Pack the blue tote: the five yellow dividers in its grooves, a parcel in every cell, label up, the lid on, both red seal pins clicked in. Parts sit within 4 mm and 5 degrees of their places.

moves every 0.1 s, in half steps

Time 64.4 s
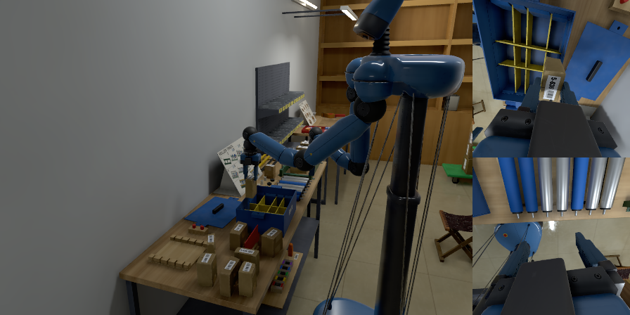C517 R604674727496600506523495597094e649644661 L513658661500600499406500534041e570617608

L503500503
hold
hold
L500522497504500499500
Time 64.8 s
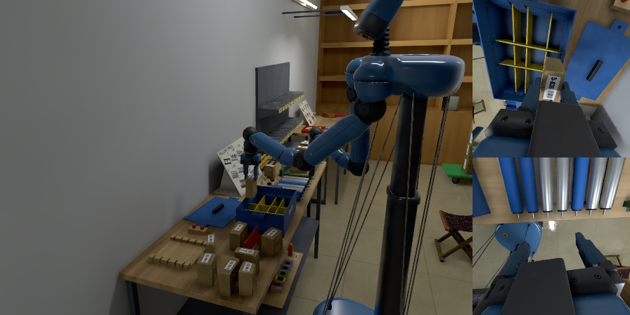C517 R604674726496600506523495597094e649644661 L513659661500600500406500534041e570617608

L499544496507500499500
L496554493507498499500
L496550493509500497500
L499542496
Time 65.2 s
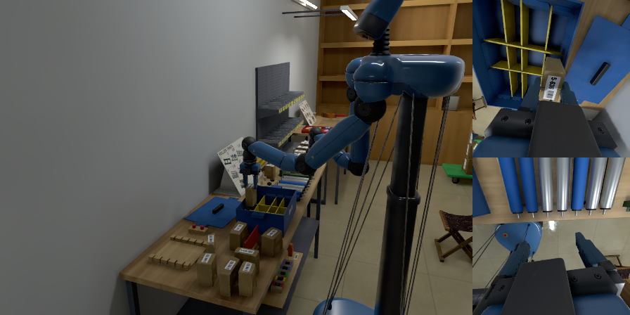C517 R604674726496600506523495597094e649644661 L513671660502600506406500534041e571620605

L500528497503500500500
L500516497
L500510497
L503518500497500503500
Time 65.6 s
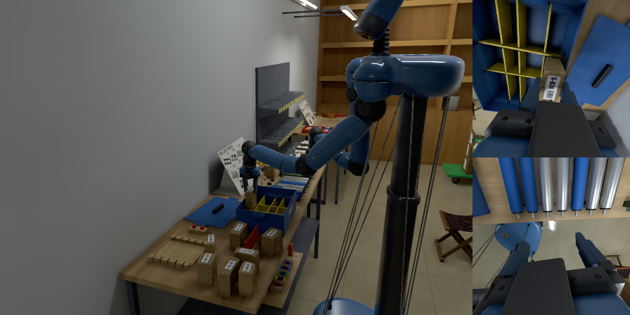C517 R604674726496600506523495597094e649644661 L512675659502600506406500534041e572621604

L507532504494500508500
L510542504493500510500
L508544506494500508500
L504542504
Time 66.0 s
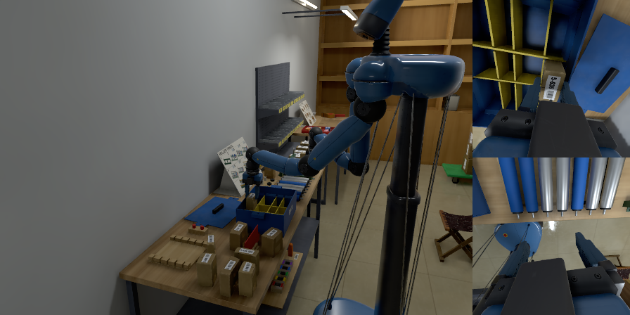C517 R604674726496600506523495597094e649644661 L514684661496600502406496534041e575622605

L500536500499500501510
L499520499500500500503
hold
hold
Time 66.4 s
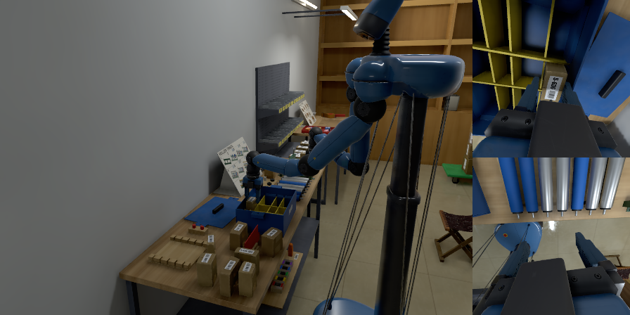C517 R604674726496600506523495597094e649644661 L514688660496600501406496534051e574622605

hold
hold
L500500500
L500486500
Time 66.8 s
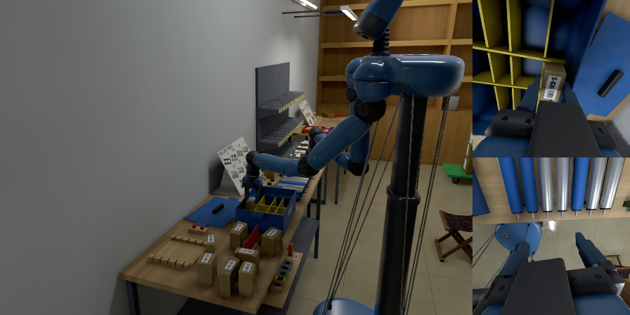C517 R604674727496600506523495597094e649644661 L514688661496600502406496534044e574622605

L503470500
L503462500
L503464494500500500509
L499478470500510500500
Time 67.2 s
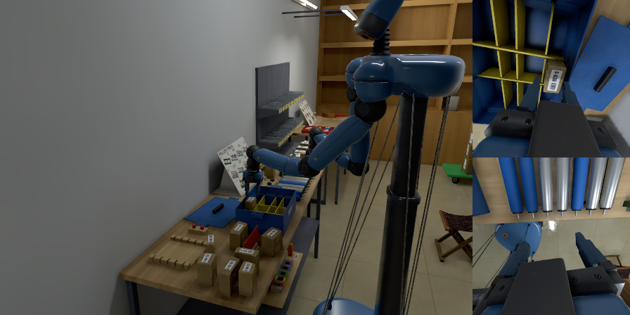C517 R604674726496600506523495597094e649644661 L514680659496600502407495535044e575623604

L494494442499522499500
L491500419499530499500
L492500408500534500500
L492500405499536499500
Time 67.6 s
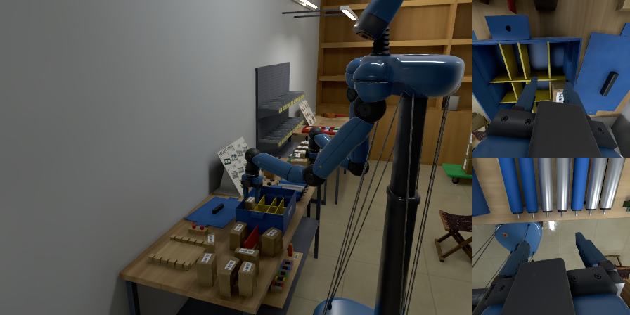C517 R604674726496600506523495597094e649644661 L512680641497600502418496556053e578630594

L493500407499536499500
L492500408499536499500
L492500408499536499500
L490500406497536500500
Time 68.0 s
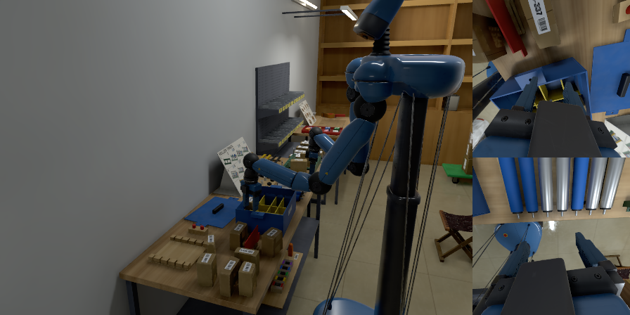C517 R604674726496600506523495597094e649644661 L511680620498600503436497577053e581634584

L492502405497536500500
L492500405499536499500
L490500406499536499500
L490500406497536500500
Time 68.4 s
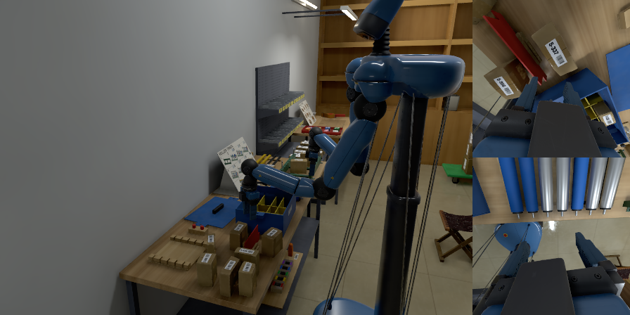C517 R604674726496600506523495597094e649644661 L509680599499600502460498592053e584637575

L492500405497536500500
L490498406499536501500
L490498406499536501500
L493500407497536500500
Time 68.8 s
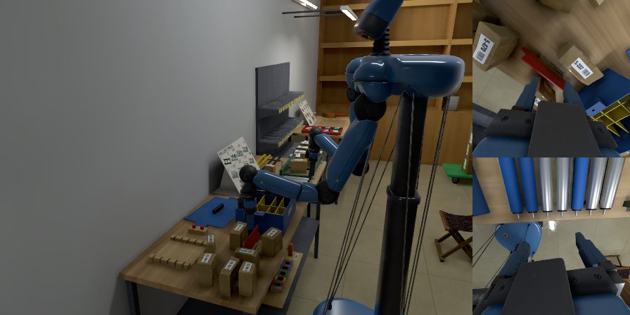C517 R604674726496600506523495597094e649644661 L507680578499600502487498599053e585638569

L492500405497536500500
L490500406499538499500
L490500406499538499500
L492500408497536500500
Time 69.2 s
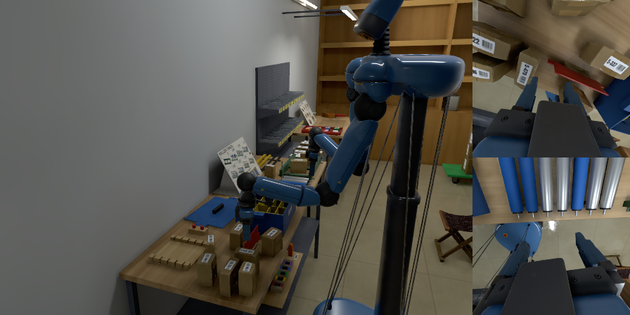C517 R604674726496600506523495597094e649644661 L505680557500600501516499599053e583638562

L491500414499532501500
L493502435499526501500
L496506462497520500500
L500506483
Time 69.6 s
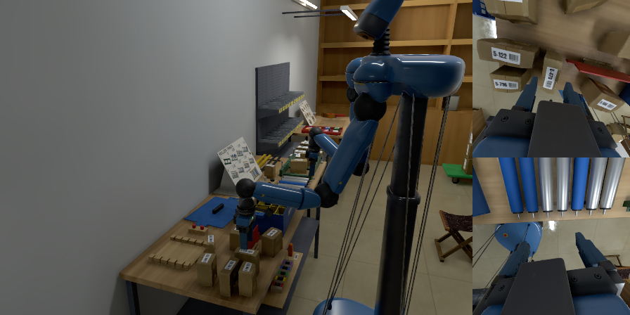C517 R604674726496600506523495597094e649644661 L504681544500600500534500594053e581637558

hold
hold
hold
L500518500501502501500
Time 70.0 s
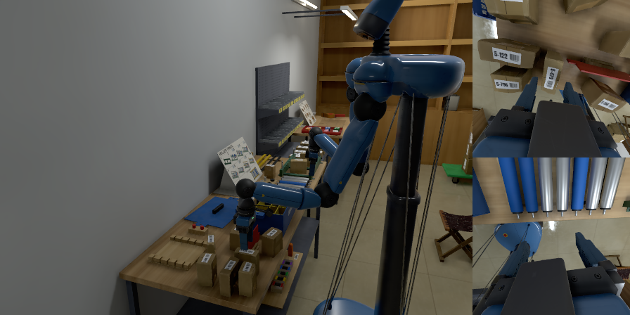C517 R604674727496600506523495597094e649644661 L504681544500600500534500594053e581637557

L500534500501504501500
L500534500
L500526500
L500520500
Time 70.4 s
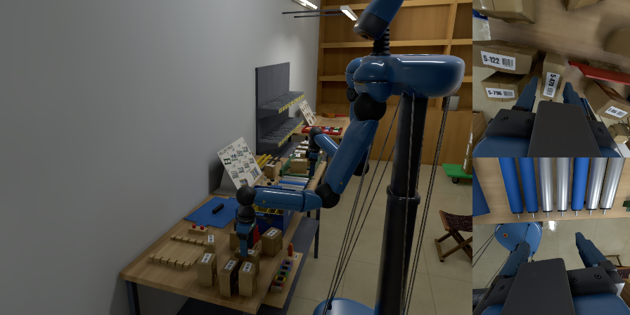C517 R604674726496600506523495597094e649644661 L504689544500600500535500594053e582637558

L500516500500500500485
L500510500
hold
hold
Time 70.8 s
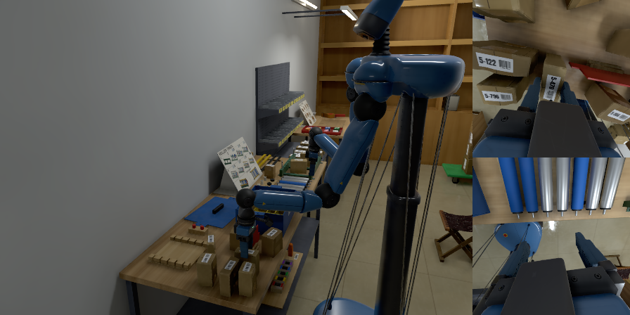C517 R604674726496600506523495597094e649644661 L504691544500600500535500594041e582637558

hold
hold
L500494500
L500474500
L500448500
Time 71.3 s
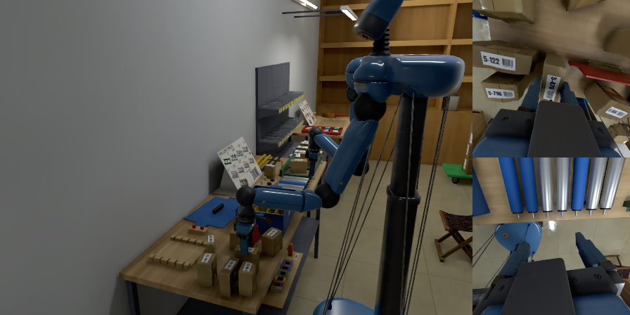C517 R604674726496600506523495597094e649644661 L504687544500600500535500594041e582637558

L500420500
L504404501500500503500
L515400504495500518500
L527406507494502534500
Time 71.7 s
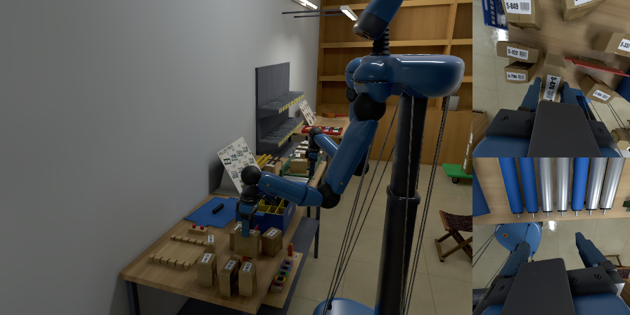C517 R604674726496600506523495597094e649644661 L506666544490599498535506594041e583637558

L528426520494508531500
L521450536495516521500
L510476562496530510500
L503494586496542504500
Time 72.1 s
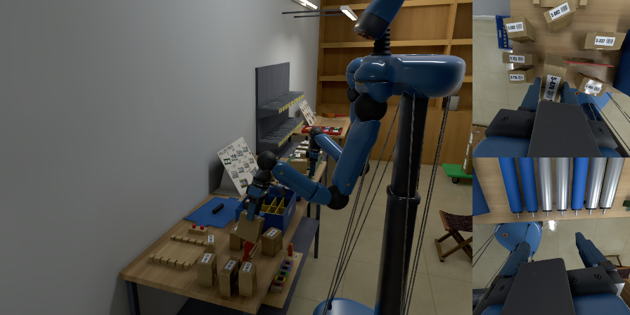C517 R605674726496600506523495597094e649644661 L510657555475597498550515586041e592641561

L501500596496546501500
L503500598494546500500
L503498598494546500500
L503498598494548500500
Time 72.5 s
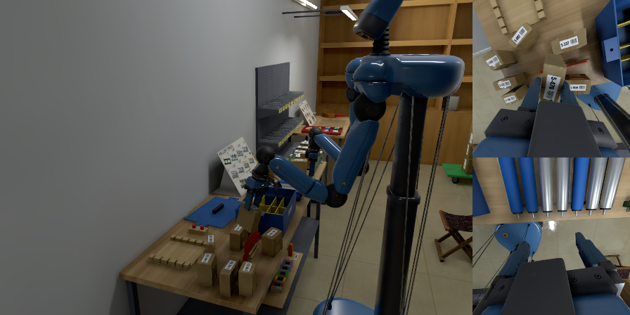C517 R604674726496600506523495597094e649644661 L510657577475597502577518562041e593641567

L501498596496548499500
L501500596496546499500
L500498598496546499500
L498498599496548499500
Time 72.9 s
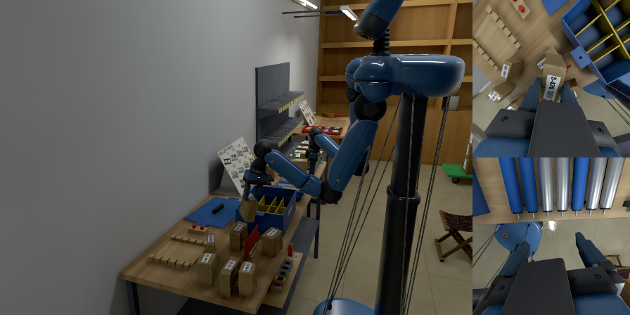C517 R604674726496600506523495597094e649644661 L510657596478597506592519533041e589639573

L498498599494548497500
L497498600493546496500
L496496602493546496500
L496496602492546494500
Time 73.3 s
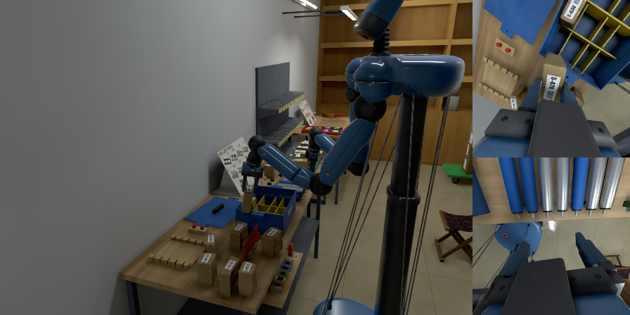C517 R604674726496600506523495597094e649644661 L509657619484598508599516497041e582635582

L494496598492544491500
L492498586492538489500
L489504561492526489500
L491510534492514489500
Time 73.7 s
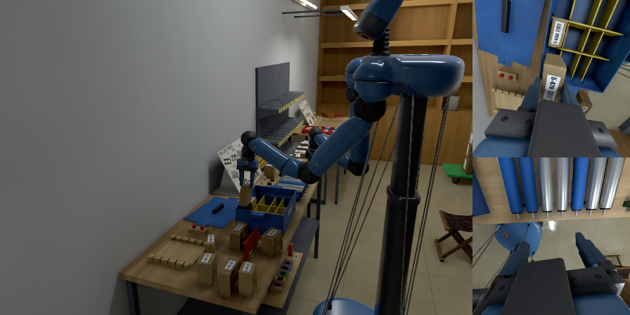C517 R604674727496600506523495597094e649644661 L507657638494600503595507468041e573626594

L496506513496504493500
hold
L500498497500500500500
hold
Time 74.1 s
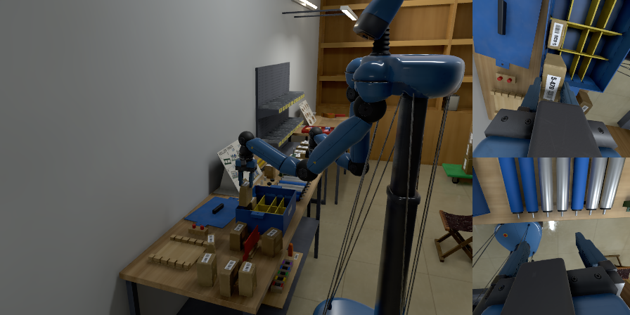C517 R604674726496600506523495597094e649644661 L506658640498600501594503466041e571624596

hold
L496532501499500499500
L493564501497500497500
L494568500499500496500
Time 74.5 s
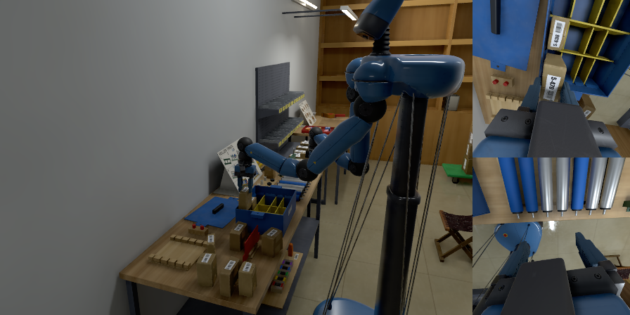C517 R604674727496600506523495597094e649644661 L505666640499600500594501466041e571624596

L497558500
L501550499500500503500
L507546499501500504500
L507546499503500506500
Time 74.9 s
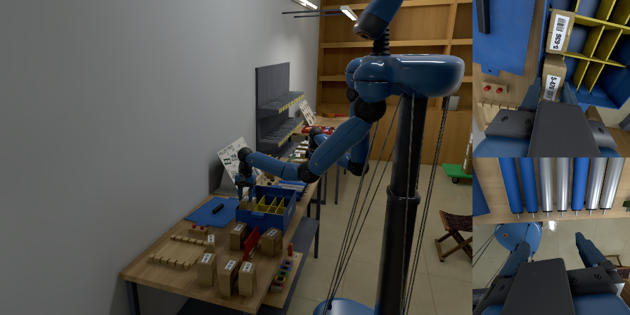C517 R604674726496600506523495597094e649644661 L506679640498600501594502466041e572626595

L506546500503500506500
L503544500501500504500
L500538500500500503510
L500522500500500500503
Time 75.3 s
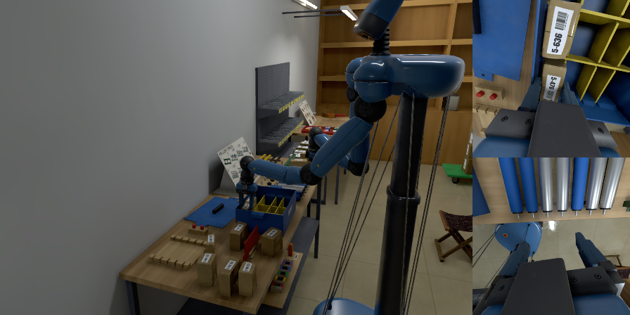C517 R604674726496600506523495597094e649644661 L506689640496600501594505466041e575628594

hold
hold
hold
hold
L500496500
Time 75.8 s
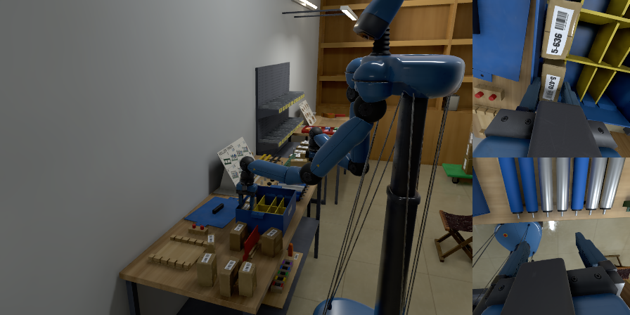C517 R604674726496600506523495597094e649644661 L506689640496600502594504466044e574628594

L500484500
L501468499
L501460499
L500462494500500500509
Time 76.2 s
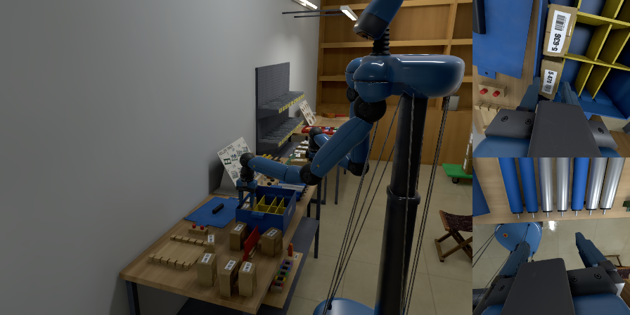C517 R604674726496600506523495597094e649644661 L506683640496600502594505466044e575628594

L496476470
L491492439
L486500413
L482500401499502499500
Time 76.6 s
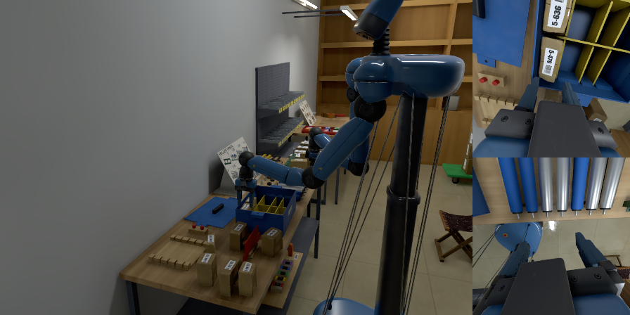C517 R604674727496600506523495597094e649644661 L504680628496600502594504466053e576631588

L483500396
L483500396
L483500396
L485500398499500499500
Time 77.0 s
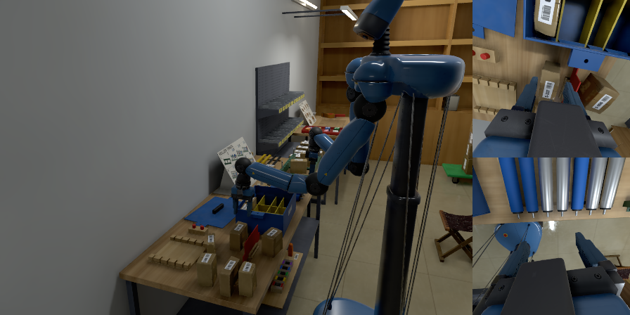C517 R604674726496600506523495597094e649644661 L500680604497600501594504465053e577634578

L483500396
L483500396499500499500
L483500396499502499500
L482500398
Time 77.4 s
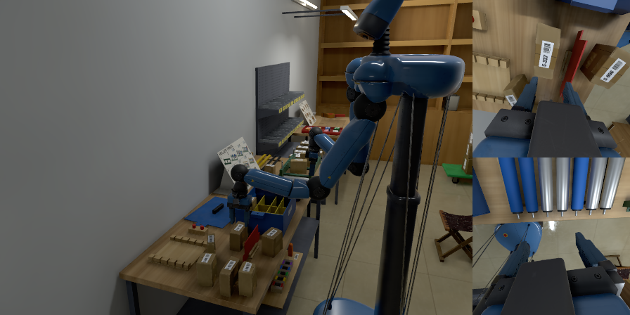C517 R604674726496600506523495597094e649644661 L497680581498600501593502464053e576634570

L482500398
L483498396499500499500
L483498396
L483500396
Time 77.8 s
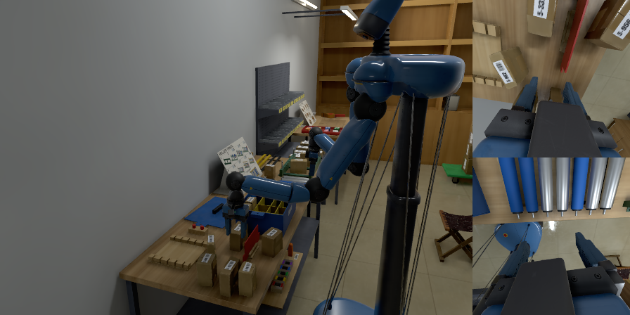C517 R604674726496600506523495597094e649644661 L493680558499600501593502464053e573632561

L483500396
L482498398499502499500
L483498399
L485500406
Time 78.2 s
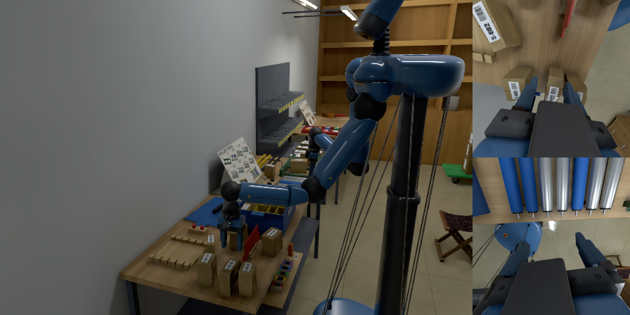C517 R604674726496600506523495597094e649644661 L489680534500600501593501463053e567628552

L488508431
L492514457497500500500
L497512483
L500504497
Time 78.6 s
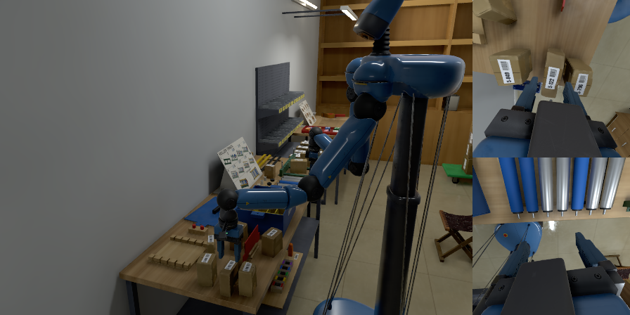C517 R604674726496600506523495597094e649644661 L488682524500600500593500463053e564625547

hold
hold
L503516500500500500497
L503534500500500500497
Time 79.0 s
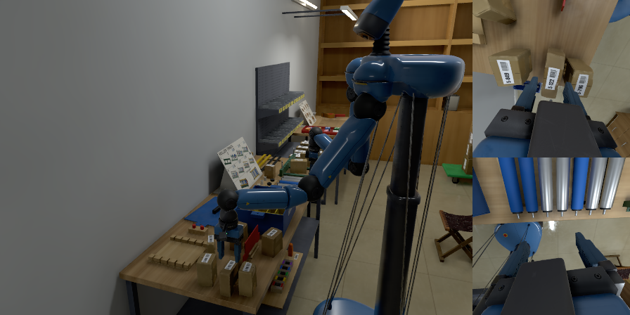C517 R604674726496600506523495597094e649644661 L488684524500600500593500463053e564625547

L503534500
L500524500
L500518500
L500516500
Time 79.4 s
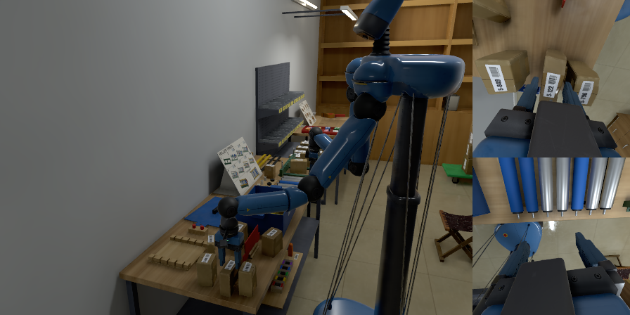C517 R604674726496600506523495597094e649644661 L488690524500600500593500463050e564625547

hold
L500502500
L500500500500498500488
hold
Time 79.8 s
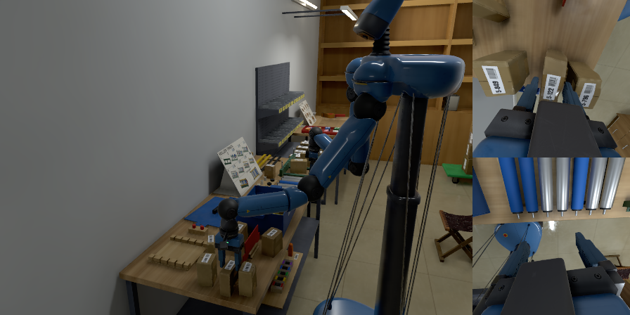C517 R604674726496600506523495597094e649644661 L488692524500600500593500463050e564625547

hold
hold
L500494500
L500472500
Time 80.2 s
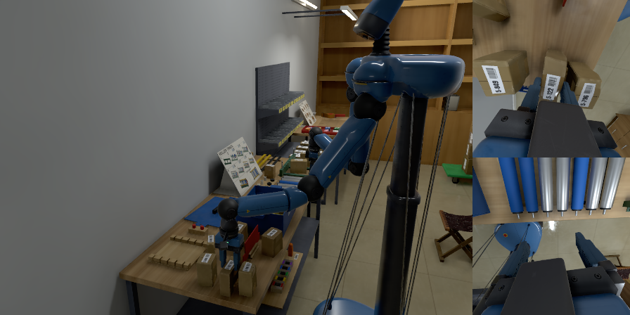C517 R604674726496600506523495597094e649644661 L488691524500600500593500464041e564625547

L500446500
L501418501
L503400500
L501396501
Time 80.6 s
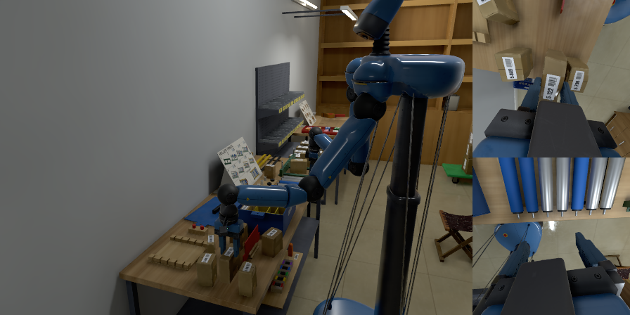C517 R604674726496600506523495597094e649644661 L488675524500600500593500464041e564625547

L500406506
L497434531500502500500
L495464558500502503500
L494484583500502506500
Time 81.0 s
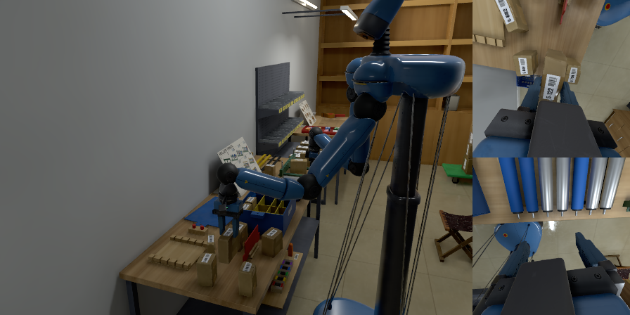C517 R604674726496600507523495597094e649644661 L488660530499600500593501463041e563624550

L497494600500504506500
L497498606
L497498606500502503500
L500500603501504504500
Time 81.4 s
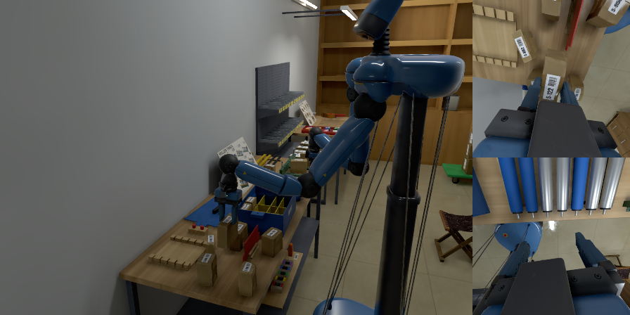C517 R604674727496600506523495597094e649644661 L486659554496600499592504461041e564627560

L501500602
L503498603503502500500
L505498603501502499500
L510498605501504499500
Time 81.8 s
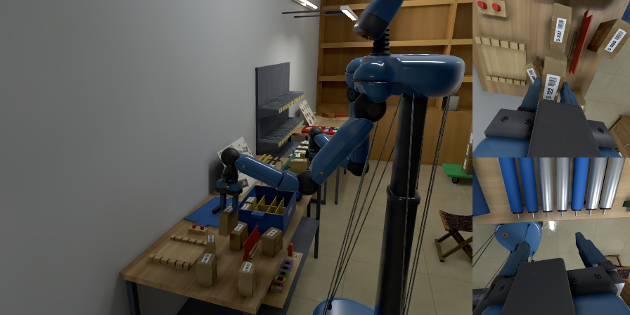C517 R604674726496600506523495597094e649644661 L487660577495600500591505459041e565627569

L512498605501504499500
L515498602500504497500
L515498602501504496500
L518498602500502494500
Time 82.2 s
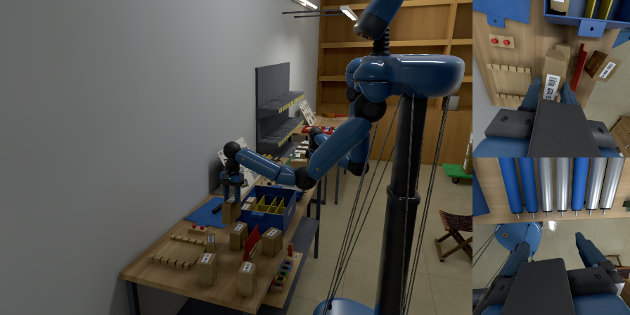C517 R604674726496600506523495597094e649644661 L490660600497600500590503456041e565626579

L521498602500502494500
L525498601500504497500
L530498602
L532498600500502500500
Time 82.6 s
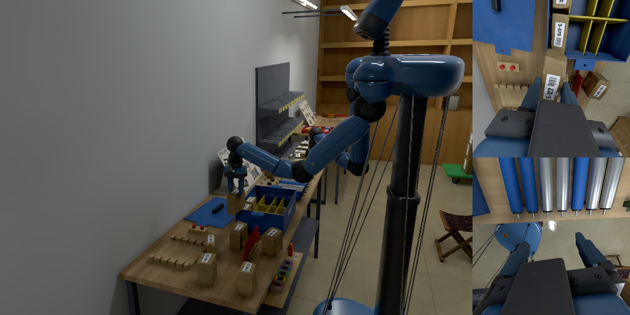C517 R604674726496600506523495597094e649644661 L495660623500600500589500454041e565623590

L532496600500504500500
L531496598
L528498592501502499500
L522498571501502499500
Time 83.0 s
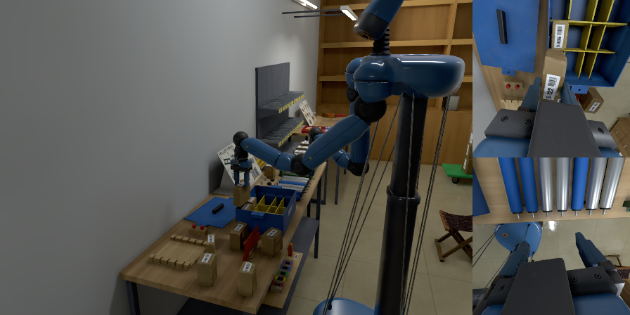C517 R604674726496600506523495597094e649644661 L501660643500600500588500453041e566618601

L515498547500502500500
L508498523
hold
hold
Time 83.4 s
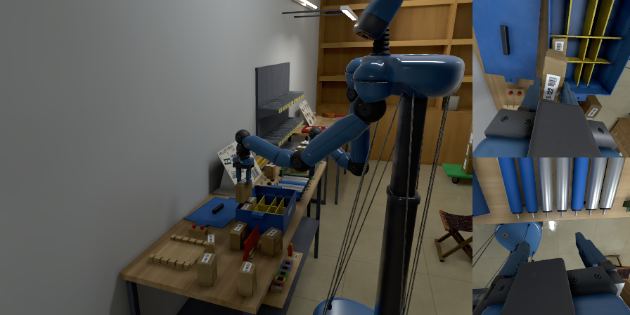C517 R604674727496600506523495597094e649644661 L504660652500600499588500452041e566616604

hold
hold
B500498501
B498493502
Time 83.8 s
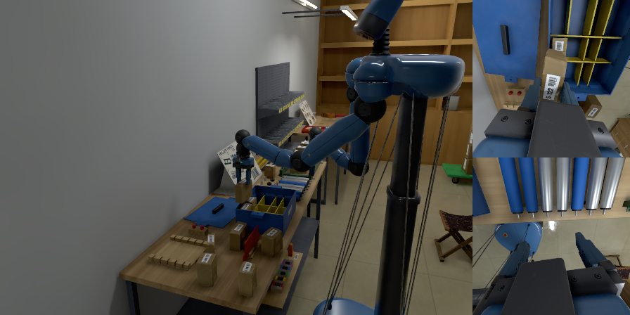C517 R604674727496600506523495597094e649644661 L504659652500600500588500452041e566616604

B497485505
B495477508
B494470511
B492465512
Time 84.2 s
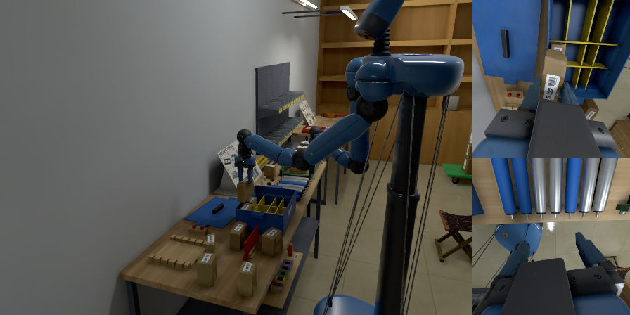C517 R605674733496600507521494598094e652644670 L507660656500600500589500454041e570616611

B491460514
B491457515
B491455516
B491455516
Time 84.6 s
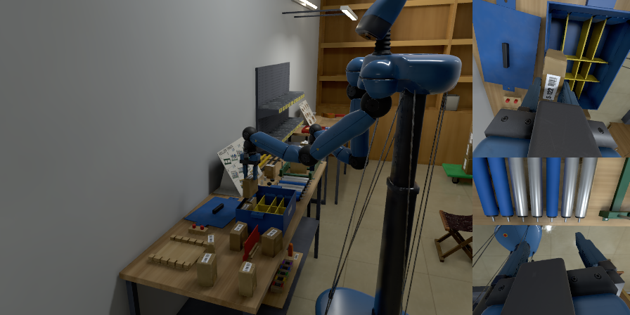C517 R608674750495600506516495599094e657644687 L513659668500600500591500458041e579616625

L500500500 B491455516
B491457516
B492460515
B493465513
